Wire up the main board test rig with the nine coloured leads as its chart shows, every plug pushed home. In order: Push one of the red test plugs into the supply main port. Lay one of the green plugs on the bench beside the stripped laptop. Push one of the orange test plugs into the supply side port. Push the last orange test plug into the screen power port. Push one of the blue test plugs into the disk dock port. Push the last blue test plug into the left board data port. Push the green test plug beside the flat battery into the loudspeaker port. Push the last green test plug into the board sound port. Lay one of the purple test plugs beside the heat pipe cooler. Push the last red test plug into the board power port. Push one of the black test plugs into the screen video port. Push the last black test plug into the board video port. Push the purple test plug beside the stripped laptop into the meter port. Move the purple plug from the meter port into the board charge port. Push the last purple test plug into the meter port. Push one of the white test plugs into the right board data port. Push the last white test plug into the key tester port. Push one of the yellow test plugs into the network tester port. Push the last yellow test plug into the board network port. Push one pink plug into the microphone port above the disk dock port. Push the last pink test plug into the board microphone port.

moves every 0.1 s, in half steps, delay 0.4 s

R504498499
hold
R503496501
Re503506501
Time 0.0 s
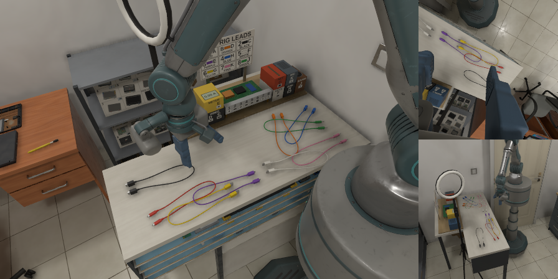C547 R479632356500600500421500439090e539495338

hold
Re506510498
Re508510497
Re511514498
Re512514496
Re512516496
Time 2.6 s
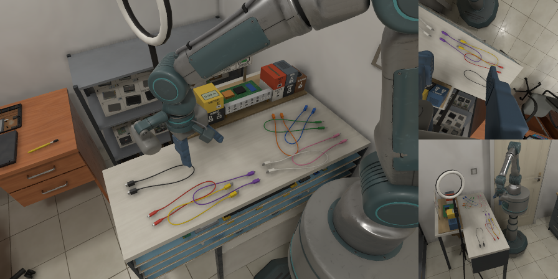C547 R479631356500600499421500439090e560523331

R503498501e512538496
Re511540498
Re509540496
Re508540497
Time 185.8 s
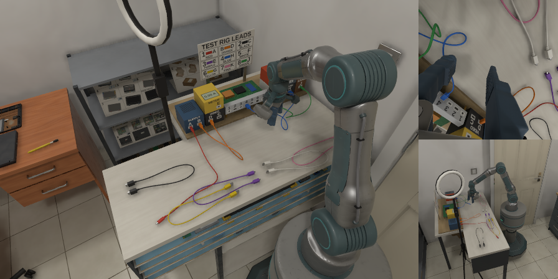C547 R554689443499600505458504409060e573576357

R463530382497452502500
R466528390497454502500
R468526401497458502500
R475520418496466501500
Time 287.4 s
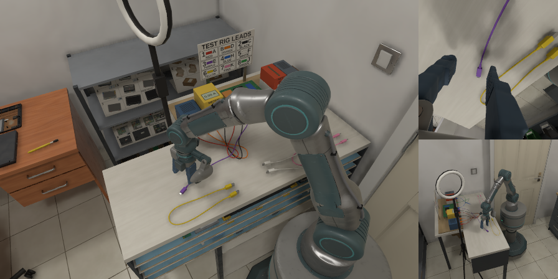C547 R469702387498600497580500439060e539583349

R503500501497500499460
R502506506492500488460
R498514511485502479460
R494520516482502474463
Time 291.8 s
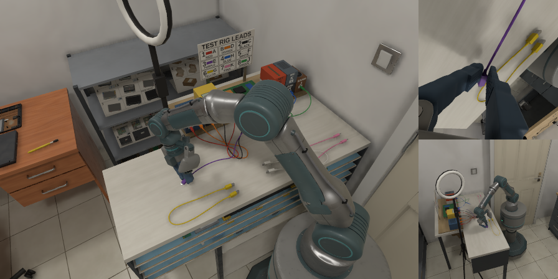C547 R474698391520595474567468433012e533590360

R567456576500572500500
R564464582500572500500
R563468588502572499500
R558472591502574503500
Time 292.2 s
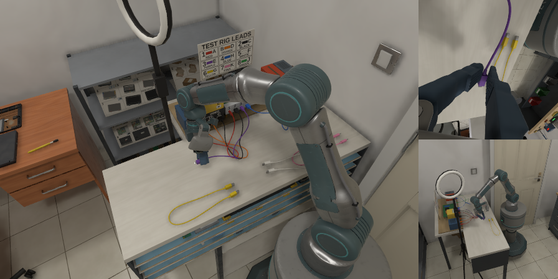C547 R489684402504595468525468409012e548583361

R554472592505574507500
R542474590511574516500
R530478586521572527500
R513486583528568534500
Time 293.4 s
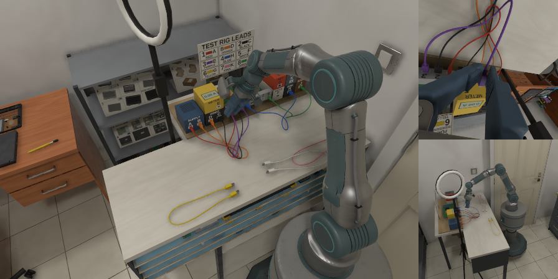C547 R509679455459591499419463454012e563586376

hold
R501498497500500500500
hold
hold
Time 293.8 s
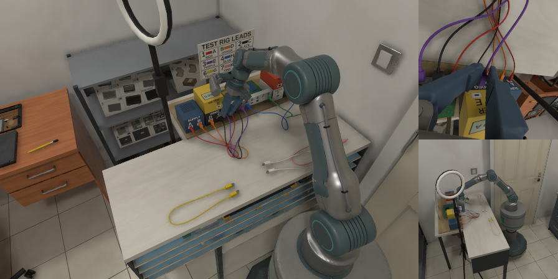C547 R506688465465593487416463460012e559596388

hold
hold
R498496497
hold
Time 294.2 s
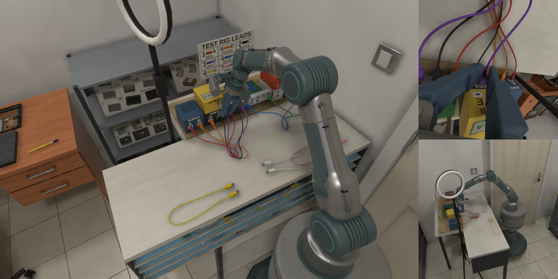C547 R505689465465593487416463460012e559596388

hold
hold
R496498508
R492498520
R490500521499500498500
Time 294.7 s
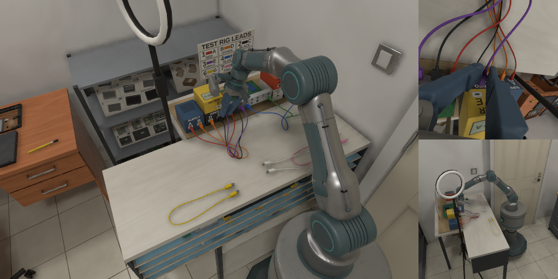C547 R505688465465593487416463460012e558596388

R491498516
R494496509
R497496507
R497498507
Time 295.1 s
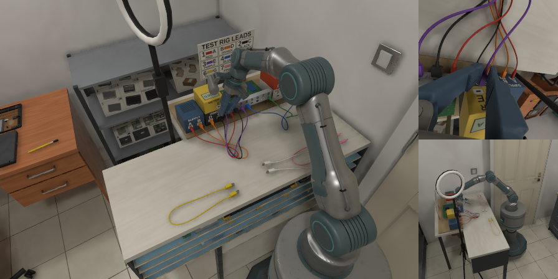C547 R504689468466593487416463460012e557599391

R497498507
hold
R498498504
hold
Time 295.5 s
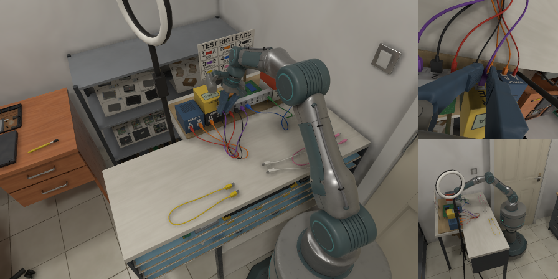C547 R503688470466593487416464460012e556600393

hold
R496498505500500507500
R496498505498500511500
R498498504503502498500
R499500506510502483500
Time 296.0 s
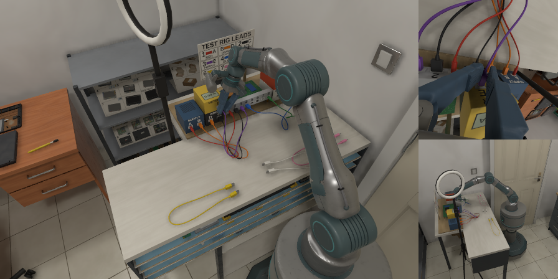C547 R503688470466593486416464460012e556601393

R496498505506500488500
R496496505499498506500
hold
R497498507501500504500
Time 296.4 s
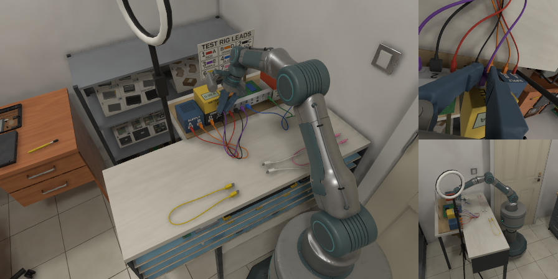C547 R502689471468594488415466460012e556601393

R496498505
hold
hold
hold
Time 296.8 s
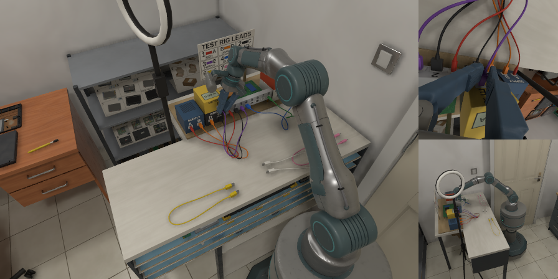C547 R502688471466593486416464460012e556601394

hold
R496498508
R495498511
R495498511
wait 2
R498498501
R501498497
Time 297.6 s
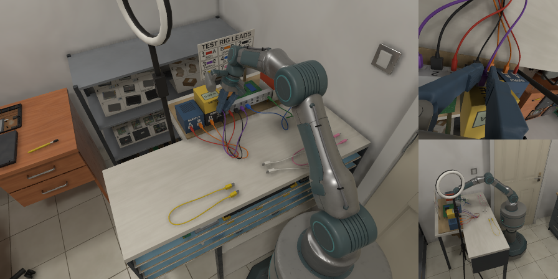C547 R502688471466593486416464460012e556602394

hold
hold
R501498497500500500539
hold
hold
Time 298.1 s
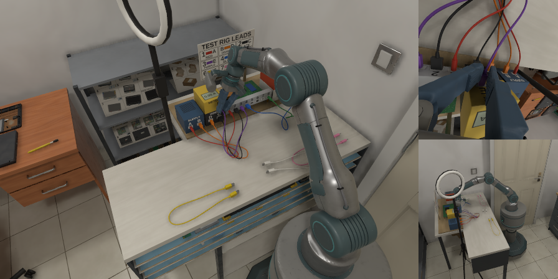C547 R502689471466593487416464460012e556601394

hold
hold
hold
hold
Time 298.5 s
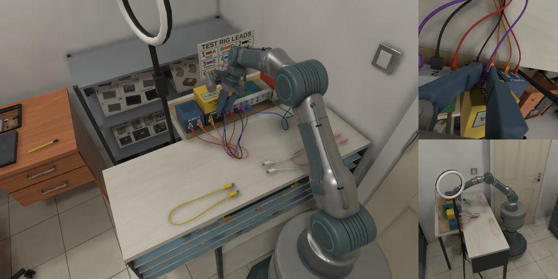C547 R502689471466593487416463460033e556601394

hold
R502494499
R503486501
R506474501
R513462501
R518454495
R532456466
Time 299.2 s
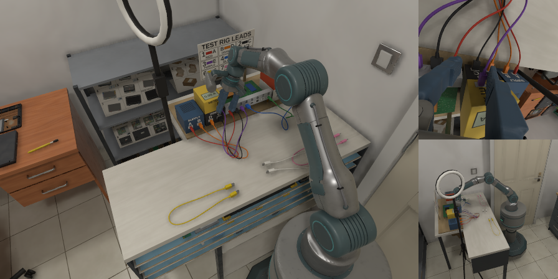C547 R502688471466593487416463460051e556601394

R539466437
R529478446
hold
hold
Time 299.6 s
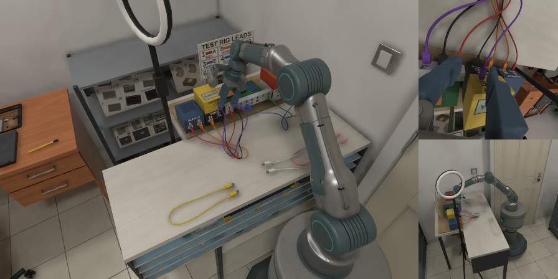C547 R504682472466593487416464460051e558599392

R500500500
R504496492502496499510
R522492468504480495500
R541490443506460491500
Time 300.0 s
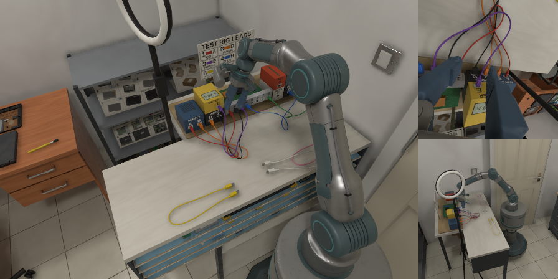C547 R510677463466593487416463460051e562592384

R557486420509444489500
R566486409511436488500
R571492405513432486500
R571506405514432488500
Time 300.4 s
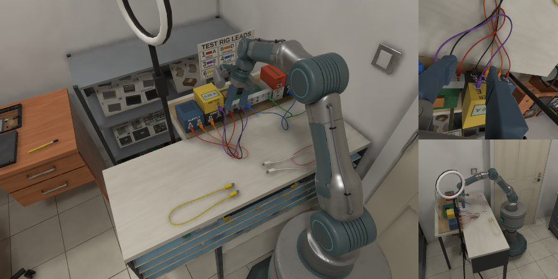C547 R513677459469594486419466451061e563589380

R567530410515432490500
R565550414514436493500
R561566419514440495500
R558574421514442495500
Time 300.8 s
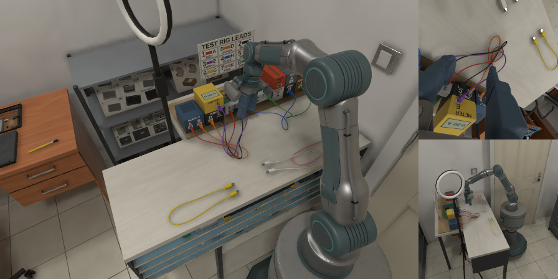C547 R527675441484598485448478417061e568579364

R552572428513446498500
R545564435512452499500
R539550447510462500500
R527536462506472501500
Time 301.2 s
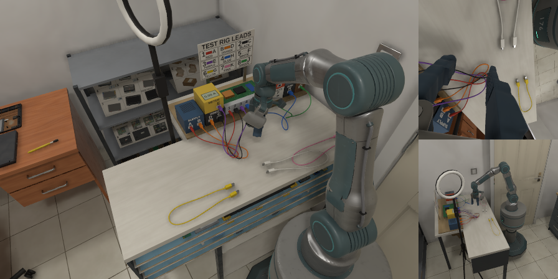C547 R540687424494599491490491401061e572575351

R514518478503486501500
hold
hold
hold
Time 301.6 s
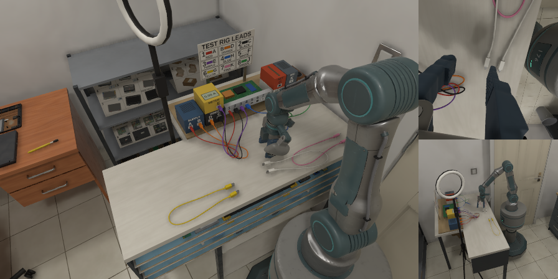C547 R549701412495600498523499403061e575573345

hold
R507512500500502500460
R512526504499506498460
R512528504499506498460
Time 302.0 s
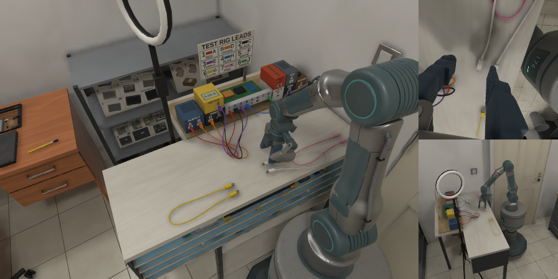C547 R550702410495600499527500404061e575573344

R509524503499506498460
R506522501500504500474
R502524499
R501522497
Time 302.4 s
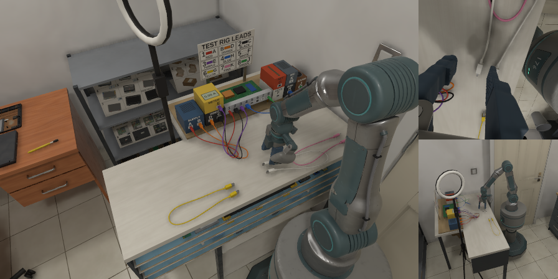C547 R552707411496600498524499403039e574574348

R501518497
R499506503496500498500
R499502503489500498500
R498502508486500497500
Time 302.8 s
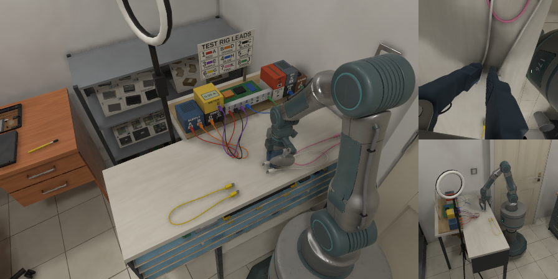C547 R553712411496600498522499402013e573575353

R498504511486500497500
R497506509491500497500
R497510507
R499512506
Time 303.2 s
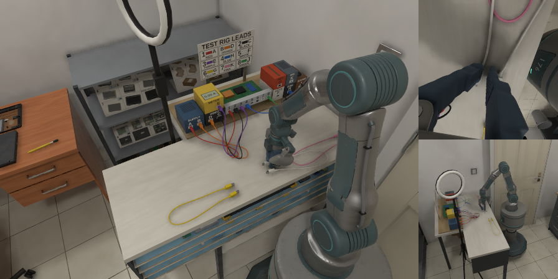C547 R552712413497600492522493403012e572576357

R499514506
R499512506485500496500
R497508507472500495500
R497508507478500496500
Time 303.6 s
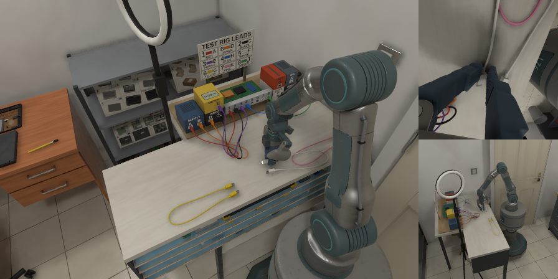C547 R552713416498599489522489403015e571578362

hold
hold
R501508502502500499493
R501508502502500499493
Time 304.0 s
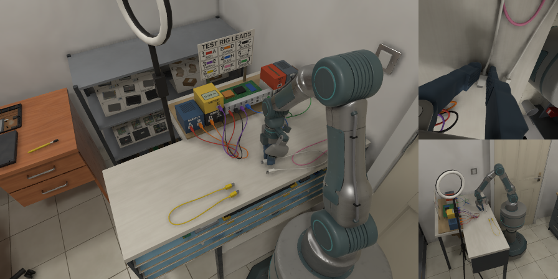C547 R551714417501597475521476405015e569582370

R501508502502500499493
hold
R500506500
R500498500
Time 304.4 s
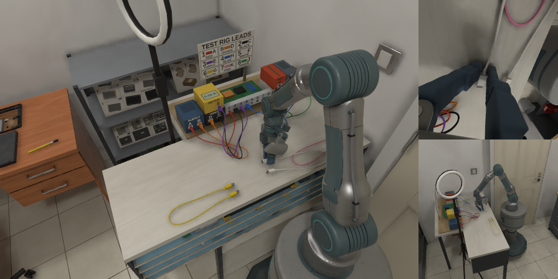C547 R551714417501597475522475406015e569582370

R500486500
R502468499
R502454499500500500500
R501454497
R499464498
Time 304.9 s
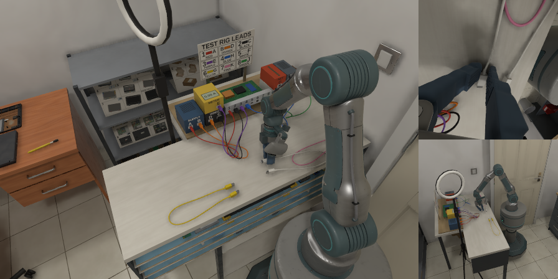C547 R551713417501597475521475405014e569582369

R501480497
R502492499
hold
hold
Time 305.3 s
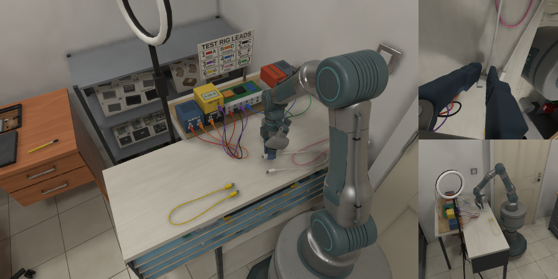C547 R551705417501597475521476405014e570579364

R491474516500518500500
R482450534500536500500
R478432556500552500500
R479430572500562500500
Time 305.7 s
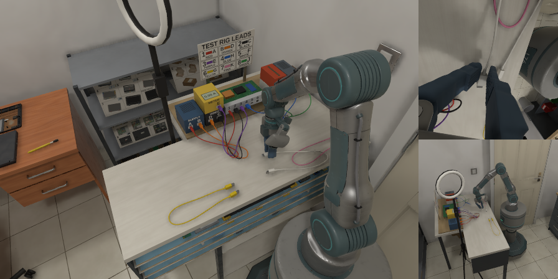C547 R552704417501597475522475406014e570579364

R486438590500568500500
R497454602501570502500
R508470611501568502500
R515480614503564501500
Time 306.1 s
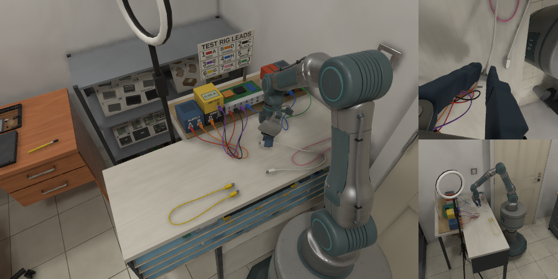C547 R547692428493597476488475404014e571579365

R516486615502564499500
R514492612503564501500
R505522596501558502500
R497554577501548502500
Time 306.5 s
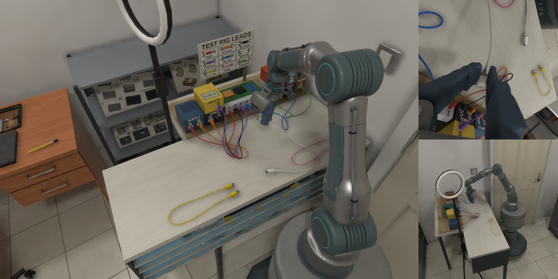C547 R548684451482597481444475421014e573585376

R485572563501532502500
R479570558501518502500
R478552549503508501500
R482534537
